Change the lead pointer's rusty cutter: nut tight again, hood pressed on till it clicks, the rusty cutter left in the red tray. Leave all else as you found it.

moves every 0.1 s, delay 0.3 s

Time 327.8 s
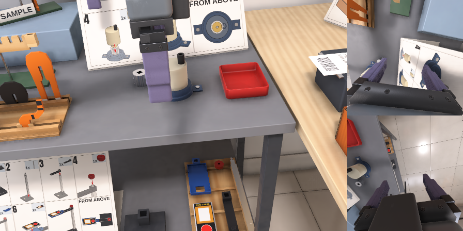C536 R491562355500600500506500400094e405514328 L451563451500600500494500600094e362520442

hold
B504497497
B513489488
B524479477
B534470469
B539466464
B540466464
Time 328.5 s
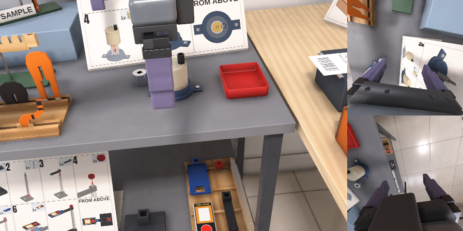C536 R493563353500600500505500400094e407514326 L454563449500600500495500600094e365520440

B536469467
B527476475
B516486485
hold
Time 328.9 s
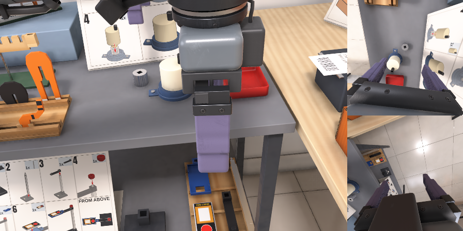C536 R509562321500600500493500400094e418514308 L481563421500600500507500600094e388520426

hold
hold
hold
hold
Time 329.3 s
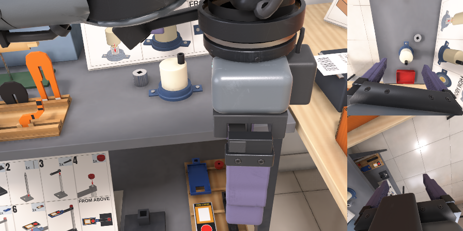C536 R513562310500600500489500401094e423514298 L489563411500600500511500599094e400520418

hold
hold
L504509500500507500500
L508518500500514500500
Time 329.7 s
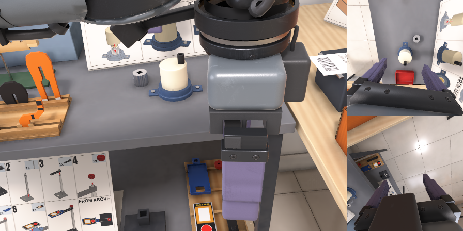C536 R512562310500600500489500401094e422514298 L488563412500600500511500599094e399520418

L510526500500516500500
L510533500500516500486
L507536501500516500500
L504537500500516499500
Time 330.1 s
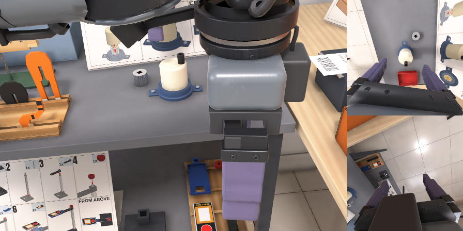C536 R512562310500600500489500401094e423514298 L491568411500600500524500597094e400520417

L501536500500514499500
L499534500500511500500
L500527500
L501519500500502499500
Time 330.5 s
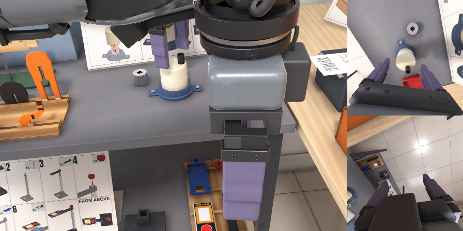C536 R512562310500600500489500401094e423514298 L494585411500600500547500588080e404520416

L500509500
hold
L500500500
L500500500500499500460
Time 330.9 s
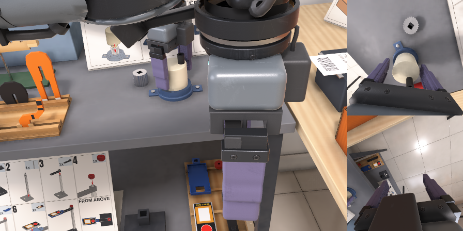C536 R512562310500600500489500401094e423514298 L494596411500600500554500584080e405520418

L500500500500500500460
L500500500500500500460
hold
hold
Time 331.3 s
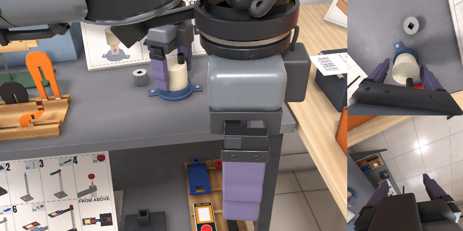C536 R512562310500600500489500401094e423514298 L493596411500600500554500584080e405520418

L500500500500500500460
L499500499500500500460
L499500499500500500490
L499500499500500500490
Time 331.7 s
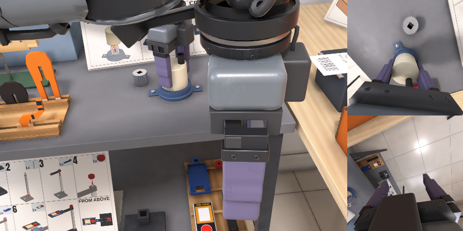C536 R512562310500600500489500401094e423514298 L494596412500600500554500584059e405520418

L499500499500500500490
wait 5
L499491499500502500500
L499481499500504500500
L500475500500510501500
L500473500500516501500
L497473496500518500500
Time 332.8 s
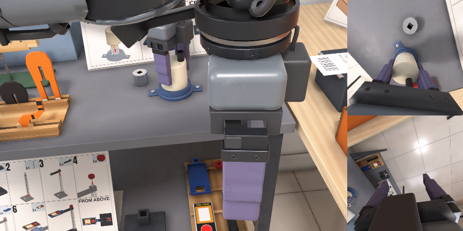C536 R512562310500600500489500401094e423514298 L493593411501600500556499583058e405520418

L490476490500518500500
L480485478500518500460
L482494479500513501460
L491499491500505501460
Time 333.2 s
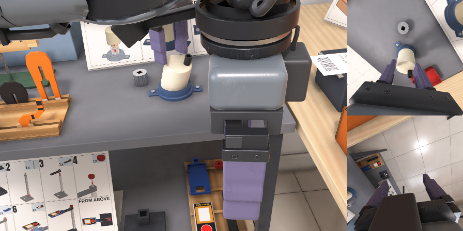C536 R512562310500600500489500401094e423514298 L492581410501600500574499568048e403520417

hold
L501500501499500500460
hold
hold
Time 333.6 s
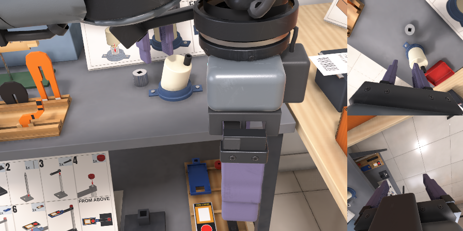C536 R512562310500600500489500401094e423514298 L486578404500600500583500556032e397520416

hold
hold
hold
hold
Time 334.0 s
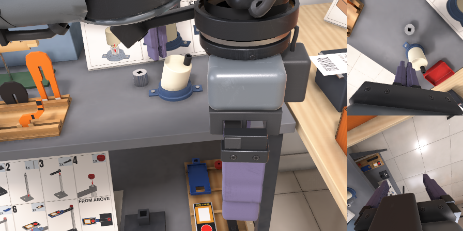C536 R512562310500600500489500401094e423514298 L486578404500600500583500556001e397520415

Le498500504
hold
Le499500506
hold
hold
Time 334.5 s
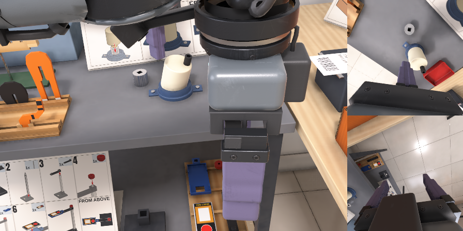C536 R512562310500600500489500401094e423514298 L487578404500600499583500556000e397520415

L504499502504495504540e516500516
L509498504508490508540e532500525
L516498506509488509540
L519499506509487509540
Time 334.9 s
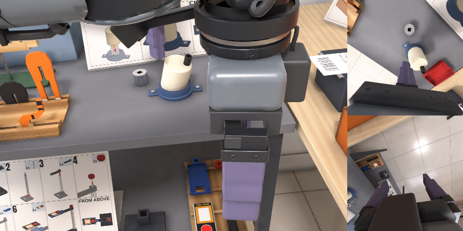C536 R512562310500600500489500401094e423514298 L486578404500600499583500556000e397520417

L519501506510487510540
L517502506509488509540
L511501504506492506540
L499500500500500500529
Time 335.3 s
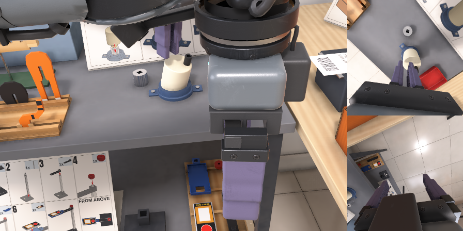C536 R512562310500600500489500401094e423514298 L491578406488599510574502568015e413520424

hold
hold
hold
hold
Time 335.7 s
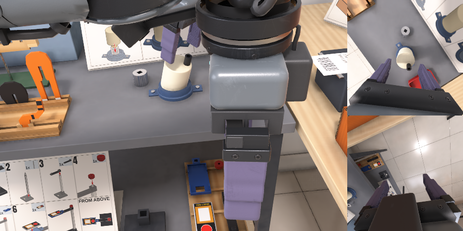C536 R513562310500600500489500401094e423514298 L497578408477596518564501577079e424518424

hold
hold
Le505499504
hold
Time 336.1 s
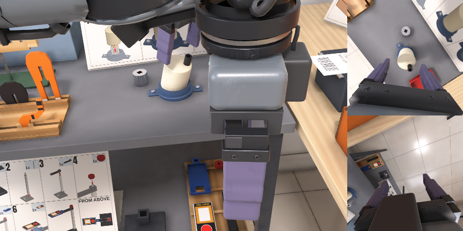C536 R512562310500600500489500401094e423514298 L497578408478596518565501576080e423518424

Le508497505
Le511496505
Le510496504
Le510497504
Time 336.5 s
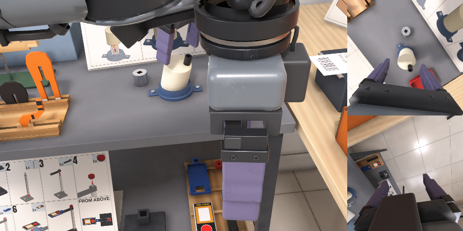C536 R512562310500600500489500401094e423514298 L496578408478596518565501576080e424518425

Le511497503
hold
hold
hold
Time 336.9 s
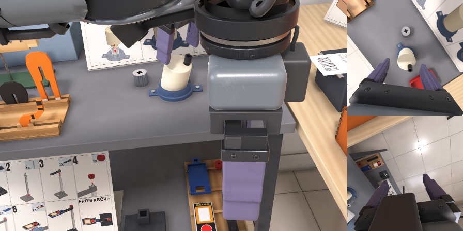C536 R512563310500600500489500401094e423514298 L496578408478596517565501576080e428516427

L503501501502498502500
L506501501503496503500
L505500501502497502500
hold
